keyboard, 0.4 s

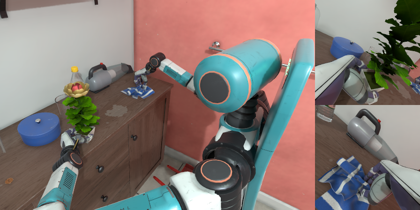R -71 635 1139, 0 100 0, -85 0 53, 23, tips 15 29 122, 21 68 123, 4 65 123, -13 67 120, -29 68 108. L -283 615 671, 38 34 86, 91 2 -41, 57, tips 16 -8 123, 21 -83 123, 4 -79 124, -12 -74 120, -28 -75 108. Camera 659, 3 56 83, 100 -6 0

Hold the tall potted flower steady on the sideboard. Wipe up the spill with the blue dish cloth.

R> z7 thumb 0 3 0 index 0 -3 0 middle 0 3 0 ring 0 2 0 little 1 2 0 L> z18 thumb 0 7 -1 index 0 -11 -1 middle 0 -13 -1 ring 0 -17 0 little 0 -14 -3
